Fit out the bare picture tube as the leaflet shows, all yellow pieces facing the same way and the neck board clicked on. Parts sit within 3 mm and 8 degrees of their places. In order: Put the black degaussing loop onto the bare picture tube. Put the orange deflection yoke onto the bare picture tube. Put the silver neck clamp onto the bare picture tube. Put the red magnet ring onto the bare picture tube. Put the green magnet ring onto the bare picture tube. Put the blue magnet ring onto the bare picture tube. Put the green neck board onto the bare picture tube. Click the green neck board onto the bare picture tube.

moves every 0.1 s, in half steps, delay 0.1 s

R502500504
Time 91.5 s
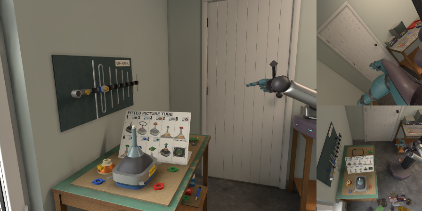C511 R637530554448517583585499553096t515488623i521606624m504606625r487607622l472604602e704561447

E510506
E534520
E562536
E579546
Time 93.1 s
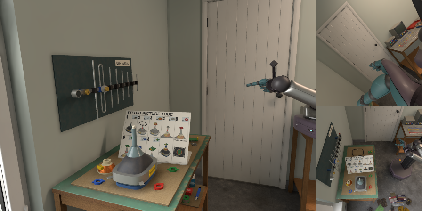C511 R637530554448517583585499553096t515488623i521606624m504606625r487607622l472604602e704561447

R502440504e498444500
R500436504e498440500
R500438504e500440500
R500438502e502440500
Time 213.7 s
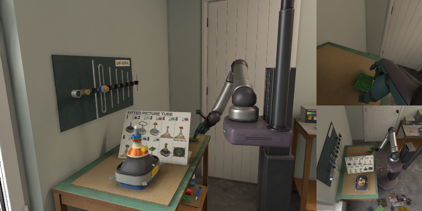C511 R562624617445582514525500597054t515499625i515594625m506544574r490540566l478539559e628507592

R494528502t500503500i500496500m500500499
R497518499t500501500i500499500m500500499
Rt500503500i500496500
Rt499500500i500501500m500500501
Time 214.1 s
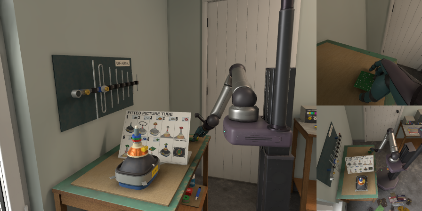C511 R561630618445582514525500597049t516502625i515590626m506544574r490540566l478539559e627513594

Rm500500501
hold
hold
Rt500504500i500495500
Rt500510500i500489500
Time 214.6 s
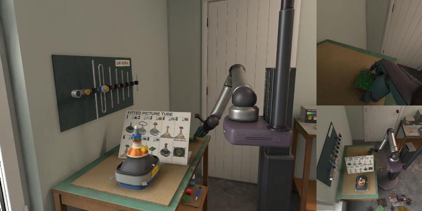C511 R561630618445582514525500597049t515503625i515591626m506544575r490540566l478539559e626513595

Ri500489500
Rt500509500i500496500
Rt500497500
Rt501502500i501495500m500500499r500500499
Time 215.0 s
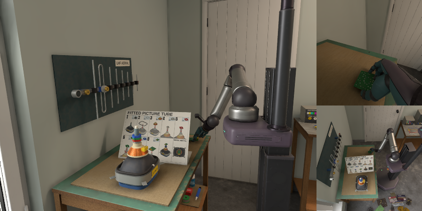C511 R561630618445582514525500597036t515511625i515582626m506544575r490540566l478539559e626513595

Rt501506499i501489499m500500497r500500497l501501498
Rt501512499i501487498
R499494498m500500497r500500497l501500497
R494470496t501515498i501487498m500500497r500500497l500500498
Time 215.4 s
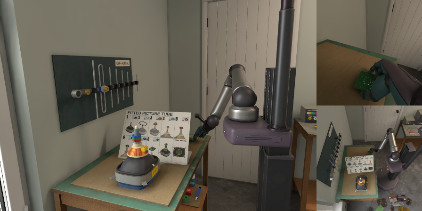C511 R561630618445582514525500597036t515510624i515578625m506544572r490540563l479540557e626513595

R487438492m500500497l500500498e492444475
R472404484503502501500m500500497r500500497l500500498e481410462
R458378476m500500497l501501498e469384445
R445366468t500514499m500500497r500501497l500501498e453370429
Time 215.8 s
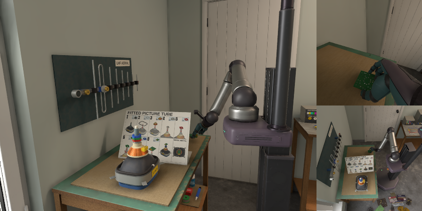C511 R559621617444582515525500597035t515511624i515579625m506544568r490540560l479540554e626507592

R437360462500502500500e443362411
R431362457m500500497r500501498l500501498e439364398
R427364452500502500500e436370384
R424368449500502500500e438378371
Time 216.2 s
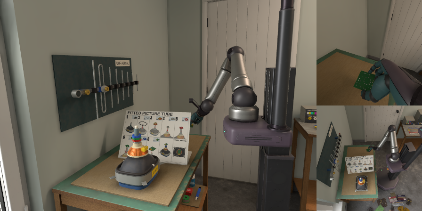C511 R550601612445582516527500596035t514511624i515578625m506544565r490541558l479541552e618487580

R423370445500502500500m500501499r499501499l500501499e443390359
R420372444500504500500e449402352
R417376441e457418352
R414378438e468434359
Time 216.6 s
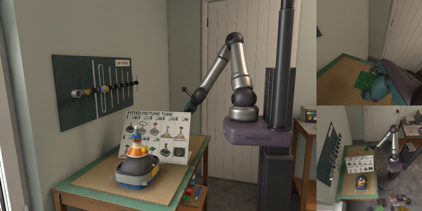C511 R538581604445582517528499596036t514511624i515578625m506545563r490542557l478542551e609469561

R412382432498502501500
R411388428498504501500
R409394423
R406402413
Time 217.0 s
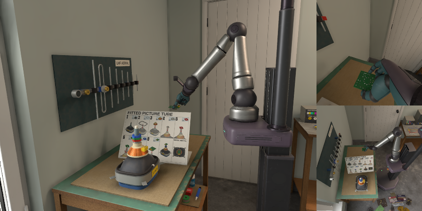C511 R525564595446582518530499595036t514511624i515578625m506545563r490542556l478542551e605460540

R406412407498502501500
R407422398498502501500
R407434392498504501500
R407448383t502514499r500501499e456514538
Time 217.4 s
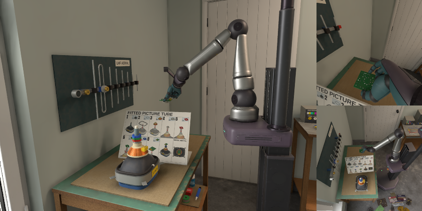C511 R510550581446582518531499595036t514511624i515578625m506545563r490542556l478542551e603458532

R409460376500504500500e437520552
R413472371
R418484367500504500500
R425496363
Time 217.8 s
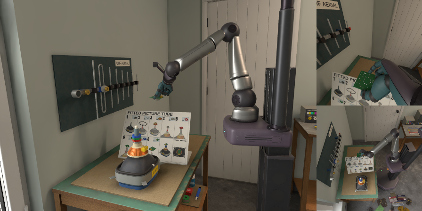C511 R496544563446582519533500594036t515511624i515578625m506545563r490543556l478542551e595461538

R430504359
R438512356500502500500
R443518352
R451524352500504500500
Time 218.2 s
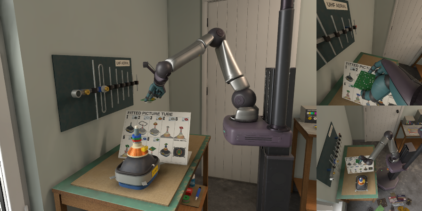C511 R485545542447582520534500594036t515511624i515578625m506545563r490543556l478542551e578466542

R457528350
R461532351e384558450
R465536349498502501500
R471542354
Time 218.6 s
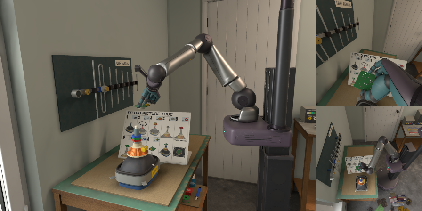C511 R478549519447582521536500593036t515511624i515578625m506545563r490543556l478542551e560473536

R476546363501502502500
R483550385501502502500
R488550413
R496538449
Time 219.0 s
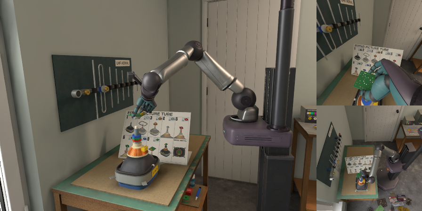C511 R474556499447582522537500593036t515511624i515578625m506545563r490543556l478542551e546483526

R498522475
hold
hold
hold
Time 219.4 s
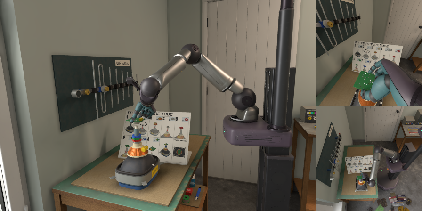C511 R473560494447582522537500593036t515511624i515578625m506545563r490543556l478542551e541487521

hold
hold
hold
R505498503
R506498504
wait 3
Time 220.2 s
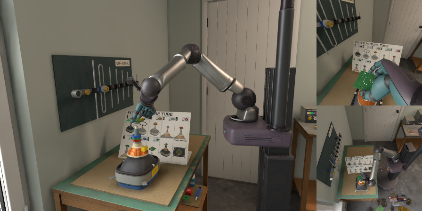C511 R474560494447582521537500593036t515511624i515578625m506545563r490543556l478542551e541487521

hold
R503504501501500497500
R505510503502500493500
R505518503
R503522503
R503522501
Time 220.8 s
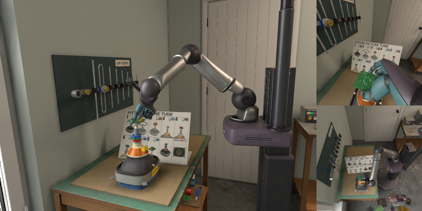C511 R474561494449583522537498593036t515511624i515578625m506545563r490543556l478542551e541487521

R503520501
R503516501
R503512501
R503508501
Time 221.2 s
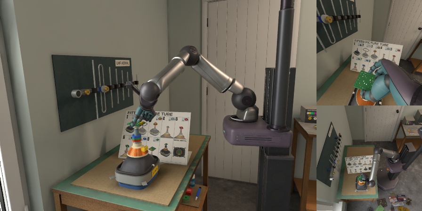C511 R474565494450583522537498593036t515511624i515579625m506545563r490543556l478542551e539489521

hold
hold
Rt500514499
hold
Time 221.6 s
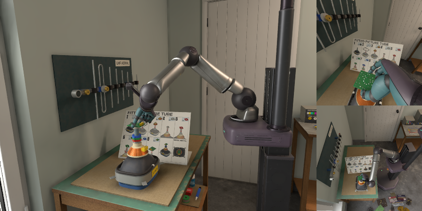C511 R474566494450583522537498593036t516511624i515579625m506545563r490543556l478542551e539489521

hold
Rt499507500i500493500
Rt500499500i500499500
Rt500498500i500502500
Rt500496500i500504500
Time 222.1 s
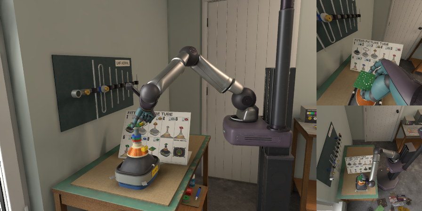C511 R474566494450583522537498593037t516510624i515580625m506545563r490543556l478542551e539489521

Rt500493500i500508500m500499503r500499502l500499501
Rt500496500i500507500m500500506r500497503l501498505
Ri500504500m500500506r500498506l500499503
Rm500500506r500499504l501498505
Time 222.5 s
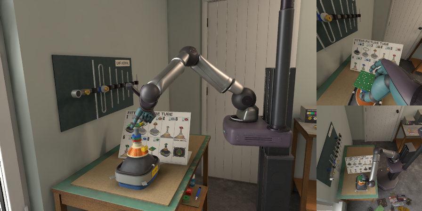C511 R474566494450583522537498593046t516505624i515588625m506544567r490541558l478541554e539489521

R501492502499502498500m500499505l500499504
R501484502495500491500m500499504r500500502
R497474499493500485500r500500502
R497466497490500482500r500500502l501500501
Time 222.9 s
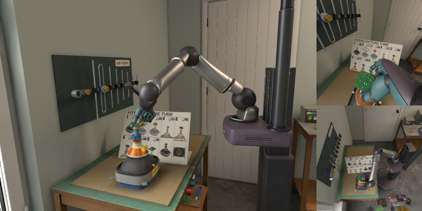C511 R474565494451585522537498593046t516505624i515588625m506543573r490540562l478539558e539489521

R494466487489500480500r500500502l501500501e504494488
R491470478489500480500r500500502e503494470
R485480467491500480500r500500502e498500454
R482488459491500480500e490510451
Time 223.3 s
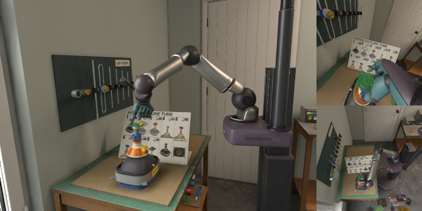C511 R473561492460590517537499593046t516505624i515588625m506543574r490540565l479539559e540489520

R483498461491500480500
R486506469489500480500
R491514480491500484500
R495520491
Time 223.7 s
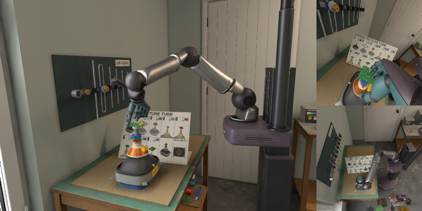C511 R470561486470595513537499593046t516505624i515588625m506543574r490540566l479539559e538491514

R499526496
R500528500
R499528503
R499530503
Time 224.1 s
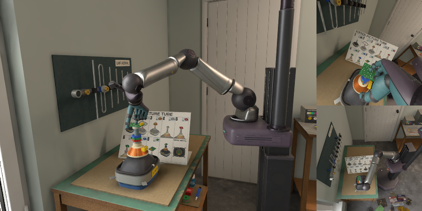C511 R470564485473596511537500593046t516505624i515588625m506543574r490540566l479539559e536493513

R497536503t499501500
R497538503
R497540503
Ri499498501
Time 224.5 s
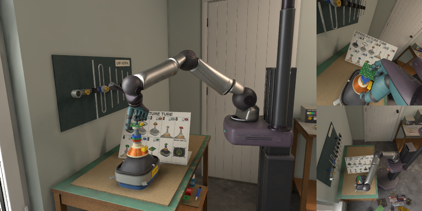C511 R470565485474595514538497593046t515505624i516589625m506543574r490540566l479539559e535495511

R497532505i498498501
R497520505
R499506504i497497501
R501490504
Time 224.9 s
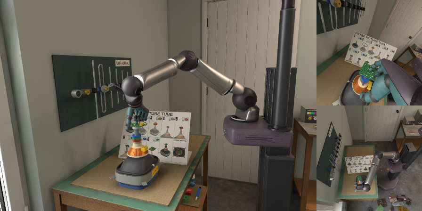C511 R470565485474595515538496592046t515505624i516589625m506543574r490540566l479539559e535495510

R506478504491500505500
R509470510497500511500
R514468516501500516500
R520474529506500519500i501501500
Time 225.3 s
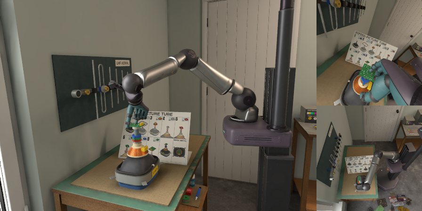C511 R470562486472595513538499593044t515505624i514587626m506543574r490540566l479539559e536493512

R521486537507500521500
R523500543509500520500
R522512541509500520500
R519522532509500520500
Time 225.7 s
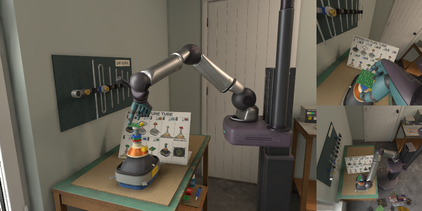C511 R472560491462591516538499593045t515506624i515588626m506543574r490540566l479539559e540487516

R515528520509500520500
R510528511511500520500
R508526504508500518500
R505520503
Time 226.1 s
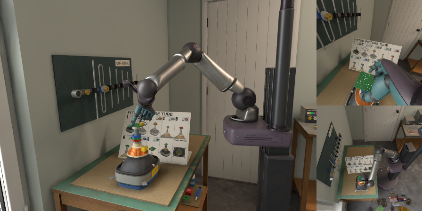C511 R474564494453586521538498593045t515506624i515588626m506543574r490540566l479539559e542485517

R504514501
hold
hold
R503500501502500499500
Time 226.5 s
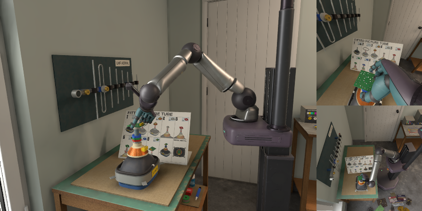C511 R474566494449583522538498593045t515506624i515588626m506543574r490540566l479539559e542486516

hold
hold
R503498503500500500500
Rt500505500i500492500
hold
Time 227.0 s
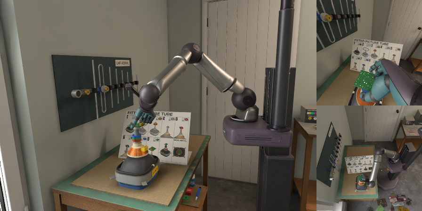C511 R474566494450583523538497593045t515506624i515588626m506543574r490540566l479539559e541486516

R503498501i500498500
Rt500504500i500501500
Rt500504500
Ri500502499
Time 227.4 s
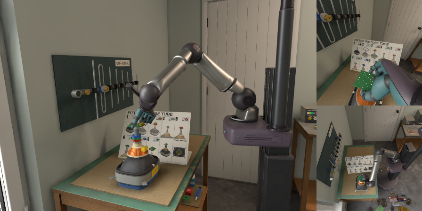C511 R474566494450583523538498593037t515510624i515583626m506543574r490540566l479539559e542486516

Ri501498500m500500499r500500499
Rm500500498r500500498l500500498
R503496503t501503500i501496500m500500497r500500497
R503494503l500500498
R503492503m500500498r500501498l500500498
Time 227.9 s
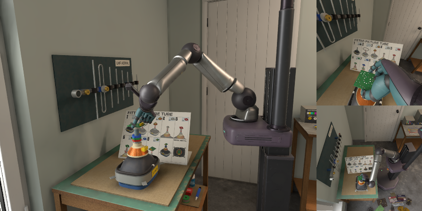C511 R474566494450583523538498593036t515512624i515582626m506543571r490540563l479540557e542486516

R503490501t500504500i500497500
R503490501
hold
R503494501t501505500m500500499
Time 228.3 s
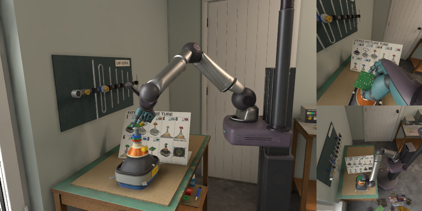C511 R474565494450583523538498593034t515512625i515581626m506543570r490541562l478540556e542486516

Ri500498500
Ri500497500
Rt500504500i500497500
Ri500497500
Rt500502500i500499500
Rt500496500i500505500m500500502r500500501l501500502
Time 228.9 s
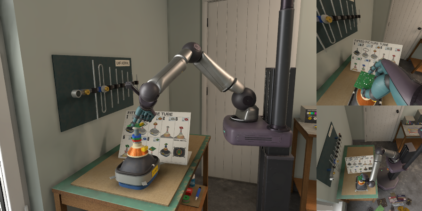C511 R474565494450583523538498593030t516515625i515578626m506543569r490541562l478540556e542485516

Rt499490500i499511500m500500504r500500502
Rt499488500i499513500m500500505l500500502
Ri500508500r500500502l500500502
Rr500500502
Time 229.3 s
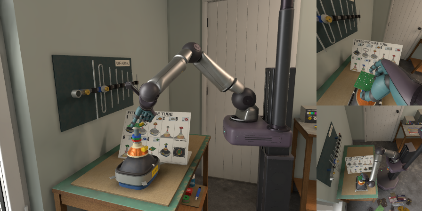C511 R474565494450583523538498593046t515505625i515589626m506543573r490541564l479539558e542485516

R504494501
R506486500r500499501
R512472498
R522456495
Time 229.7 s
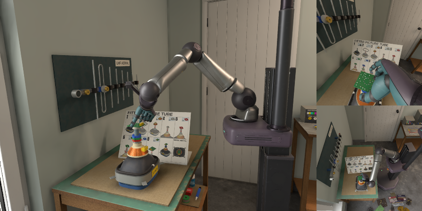C511 R474564494450583523538498593049t515502625i515591626m506543574r490540566l479539559e542485516

R529448493
R534444493
R539448496
R544450500
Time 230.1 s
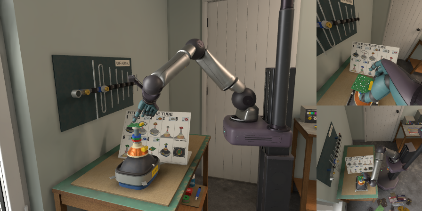C511 R478557493450583523538498593050t515502625i515591626m506543574r490540566l479539559e546481516

R556454505
R570456508
R585460514
R599464518
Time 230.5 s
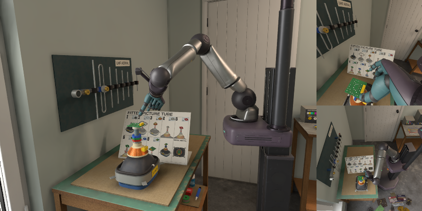C511 R486550493449583523538498593050t515502625i515591626m506543574r490540566l479539559e552476518

R611468522
R623472527
R611478524
R578486519
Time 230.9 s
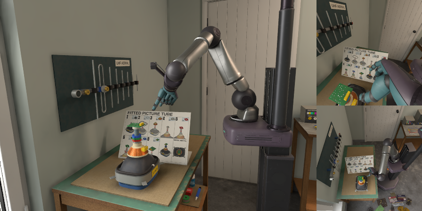C511 R502545496449583522537498593050t515502625i515591626m506543574r490540566l479539559e565467520

hold
hold
hold
hold
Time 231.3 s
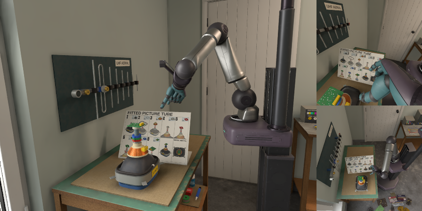C511 R509544497449583523538498593050t515502625i515591626m506543574r490540566l479539559e574463521

hold
hold
hold
hold
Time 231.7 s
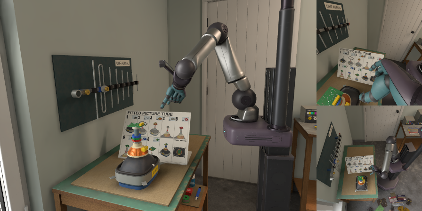C511 R509544497450583523538498593050t515502625i515591626m506543574r490540566l479539559e574463521

hold
hold
hold
hold
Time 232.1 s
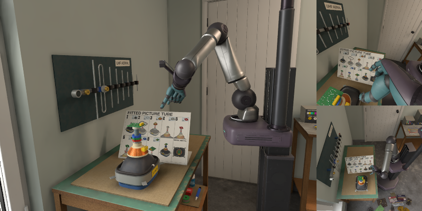C511 R509544497450583523538498593050t515502625i515591626m506543574r490540566l479539559e574463521

done
